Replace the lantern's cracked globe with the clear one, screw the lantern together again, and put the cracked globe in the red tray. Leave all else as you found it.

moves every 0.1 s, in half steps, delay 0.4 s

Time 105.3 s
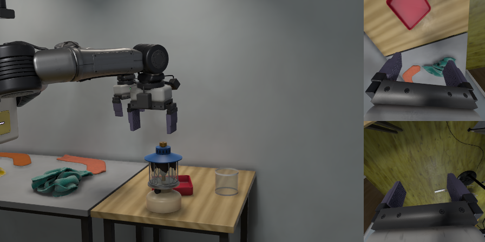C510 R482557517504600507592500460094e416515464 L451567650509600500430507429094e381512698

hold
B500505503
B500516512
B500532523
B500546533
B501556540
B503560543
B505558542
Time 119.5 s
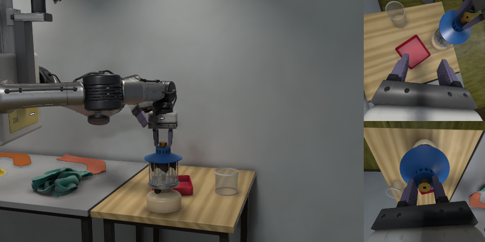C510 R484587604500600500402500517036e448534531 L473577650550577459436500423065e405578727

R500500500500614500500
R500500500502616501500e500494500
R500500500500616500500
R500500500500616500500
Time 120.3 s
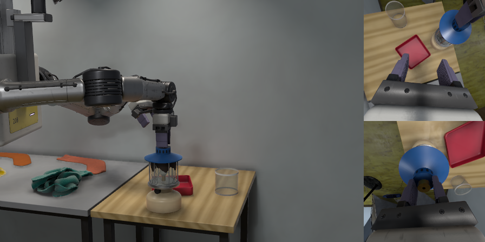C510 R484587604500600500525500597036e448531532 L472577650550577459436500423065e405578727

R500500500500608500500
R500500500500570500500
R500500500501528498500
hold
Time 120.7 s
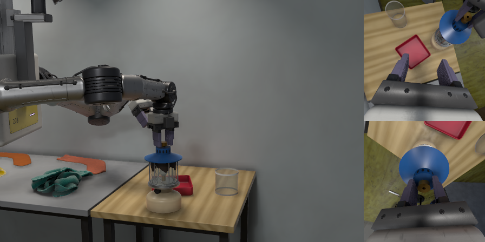C510 R484587604500600500588500548036e448529532 L472577650550577459436500423065e405578727

hold
hold
hold
R502500501500454500500
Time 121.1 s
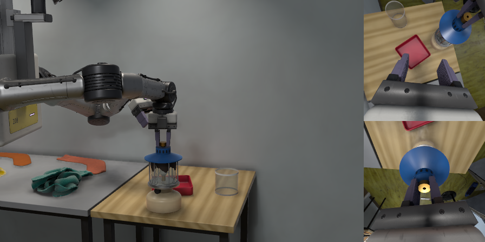C510 R484587604500600500600500498024e448528533 L472577650550577459436500423065e405578726

R502500501500408500500e500504500
R502500501500386500500
R502500501500384500500
R502500499500384500500e501506498
R502500501500384500500
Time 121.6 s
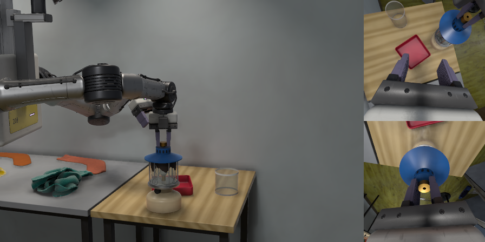C510 R484587604500600500598500518024e448529533 L472577650549577459436500423065e405578727

R502500501500384500500
R502500501500384500500e499508496
R502500501500382500500
R502500501500382500500
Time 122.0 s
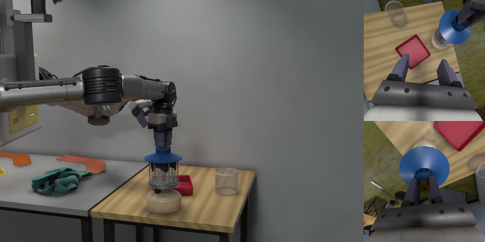C510 R484587604500600500554500584024e448530532 L472577650550577459436500423065e405578727

R502500501500384500500e501506502
R502500501500384500500
R502500501500382500500
R502500501500384500500e501504502
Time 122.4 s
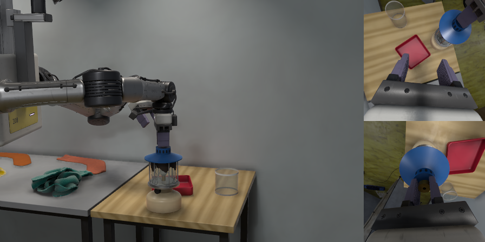C510 R484587604500600500475500597024e448532532 L472577650550577459436500423065e405578727

R501500502500384500500 Le497492503
R501500502500384500500
R501500502500382500500
R501500502500382500500
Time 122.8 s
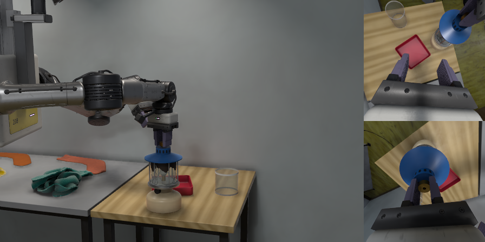C510 R484587604500600500417500556024e448533531 L472577650549577459436500423065e405578726

R501500502500384500500e501502504
R501500502500384500500
R501500502500384500500
R499500502500384500500e500502500
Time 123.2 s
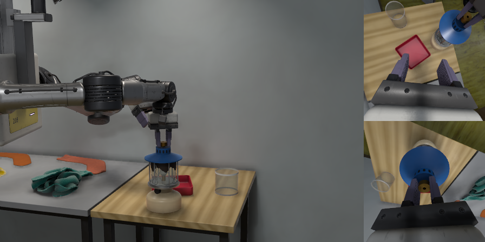C510 R484587604500600500405500468024e448534531 L472577650550577459436500423065e405577727

R499500502500384500500
R499500502500382500500
R500500500500384500500e500504500
R500500500500384500500
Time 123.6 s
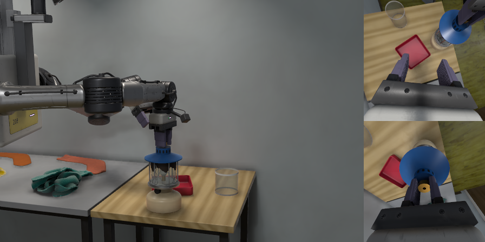C510 R484587604500600500459500409024e448535531 L472577650549577459436500423065e405578727

R500500500500384500500
R500500500500392500512e501498504
R500500500500430500500
R500498500
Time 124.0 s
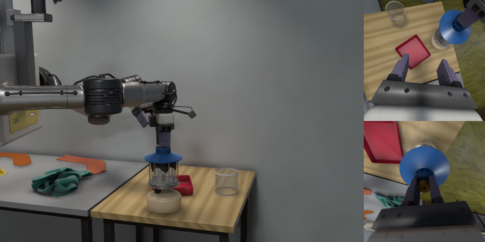C510 R484587604500600500539500408024e448536531 L472577650550577459436500423065e405577727

hold
hold
hold
hold
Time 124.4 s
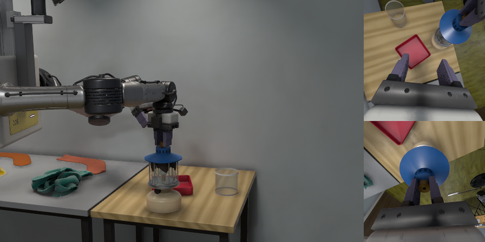C510 R484587604500600500586500448024e448536531 L472577650549577459436500423065e405578727

hold
R500500500500546500500
R500500500500590500500
R500500500500614500500e500496500
R500502500500614500500
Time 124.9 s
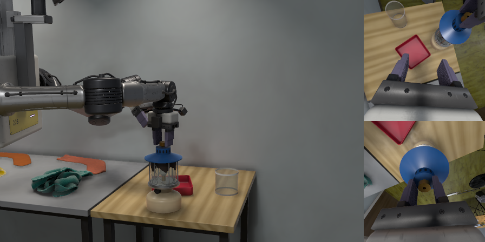C510 R484587604500600500585500448036e448536531 L472577650550577459436500423065e405578727

R500500500498616499500e499494502
R500500500500616500500
R500498500500616500500e501490504
R500500500500616500500
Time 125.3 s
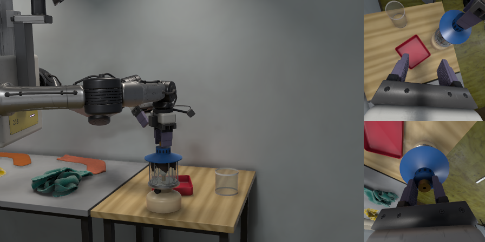C510 R484587604500600500540500408036e448536531 L472577650550577459436500423065e405578727

R502500501500614500500
R500500500500614500500e500496500
R500500500500616500500
R500500500500616500500e499488502
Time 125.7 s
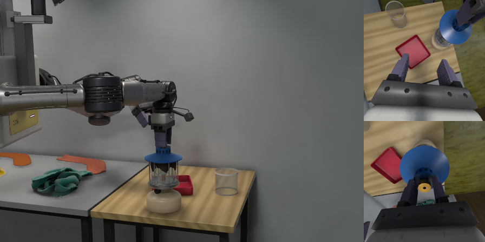C510 R484587604500600500460500408036e448535531 L472577650550577459436500423065e405578727

R500502500500616500500
R500500500500616500500
R500500500500614500500e501492504
R500500500500614500500
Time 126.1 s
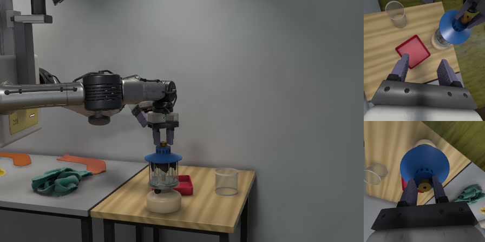C510 R484587604500600500406500467036e448534531 L473577650550577459436500423065e405578727

R500498500500616500500
R500500500500616500500e499492502
R500500500500616500500
R500500500500614500500e499486504
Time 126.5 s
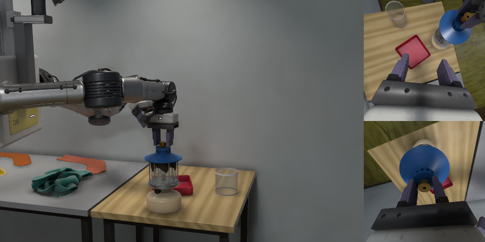C510 R484587604500600500407500537036e448532532 L472577650550577459436500423065e405578727

R500500500500614500500
R500498500500616500500
R500500500500616500500e499492502
R500500500500616500500
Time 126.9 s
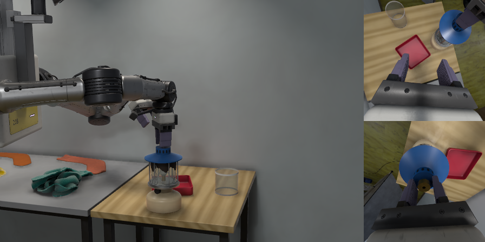C510 R484587604500600500474500597036e448530532 L473577650550577459436500423065e405578727

R500500500500614500500e498484501
R500500500500616500464
R500500500501616498500
R500500500500608500500e498488501
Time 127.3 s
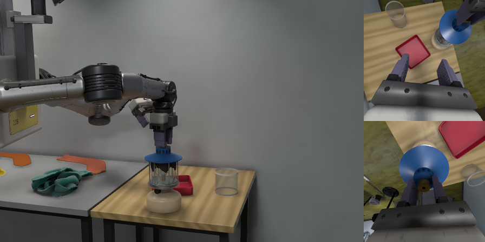C510 R484587604500600500553500585036e447529533 L472577650550577459436500423065e405578727

R500500500500568500500
R500500500500528500500
hold
hold
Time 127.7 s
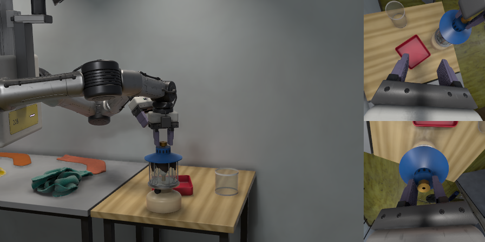C510 R484587604500600500598500519033e447526533 L473577650550577459436500423065e405578727

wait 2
R502500501500454500500
R502500501500408500500
R502502501500386500500e501514496
R502502501500384500500
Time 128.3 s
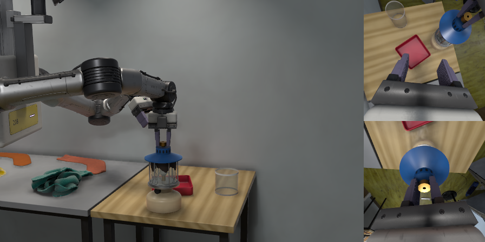C510 R484587604500600500600500497025e447525533 L472577650550577459436500423065e405578727

R502502501500382500500e501508498
R502502501500382500500
R502502501500384500500
R502504501500384500500e501514496
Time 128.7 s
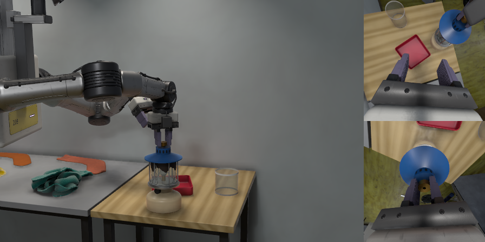C510 R484587604500600500589500546025e447527533 L472577650549577459436500423065e405578727

R502504501500382500500
R502504501500384500500e501510498
R502504501500384500500
R502504501500384500500e500506500
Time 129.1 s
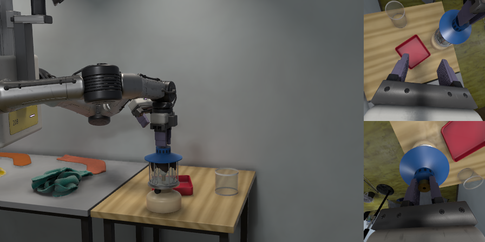C510 R484587604500600500526500597025e448529532 L472577650550577459436500423065e405578727

R502502501500382500500
R501502502500384500500
R501502502500384500500e501508502
R501502502500384500500
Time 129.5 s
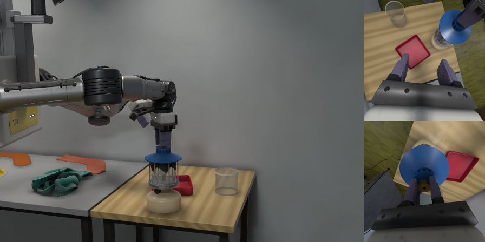C510 R484587604500600500447500585025e448531532 L472577650549577459436500423065e405578727

R501502502500382500500
R502502501500382500500e501510498
R502502501500384500500
R501502502500384500500e501502504
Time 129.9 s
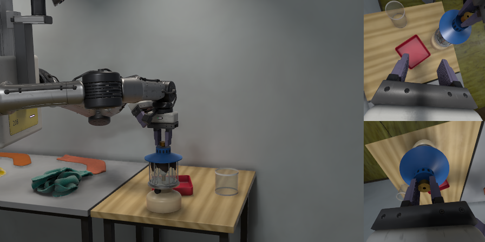C510 R484587604500600500402500519025e448532532 L472577650550577459436500423065e405578727

R501502502500384500500
R499502502500382500500
R500502500500382500500e501504502
R502502501500382500500
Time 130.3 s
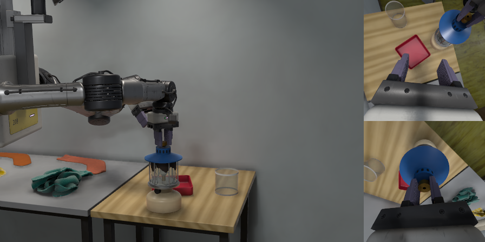C510 R484587604500600500420500441025e448534531 L472577650550577459436500423065e405578727

R501502502500384500500
R501502502500384500500e499504498
R502502501500384500500
R502502501500390500500
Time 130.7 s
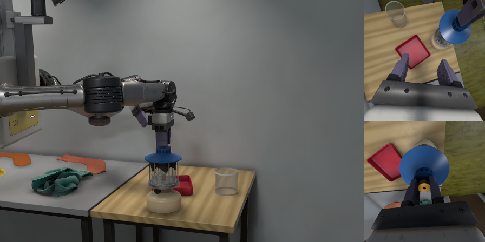C510 R484587604500600500489500401025e448535531 L472577650550577459436500423065e406579727

R502502501500428500500
hold
R502502501500494500500
hold
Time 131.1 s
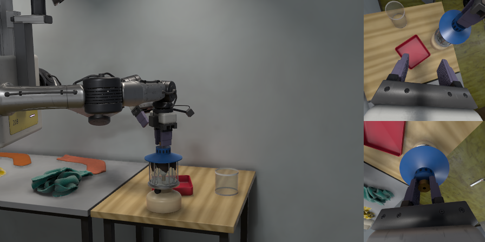C510 R484587604500600500565500424025e448536531 L472577650550577459436500423065e405578727

hold
R502500501500500500511
hold
R502498501
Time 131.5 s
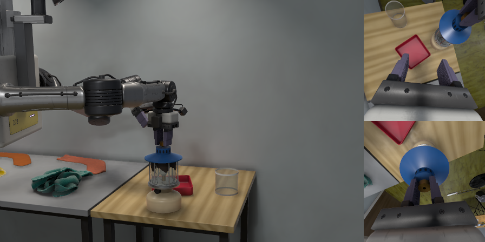C510 R484587604500600500586500448025e448537531 L472577650549577459436500423065e405578727

R500498500500508500500
R498500499500546500500e500492500
R500502500500588500500
R500500500500610500500
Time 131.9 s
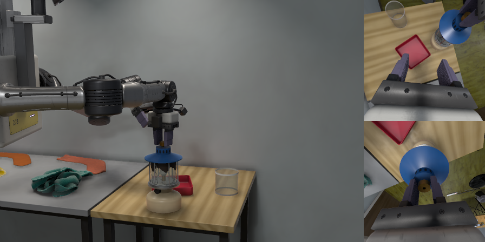C510 R484587604500600500586500448034e448537531 L472577650550577459436500423065e405578727

R499498502500614500500e501492504
R500500500500614500500
R500500500498616499500
R501500498500616500500e501494502
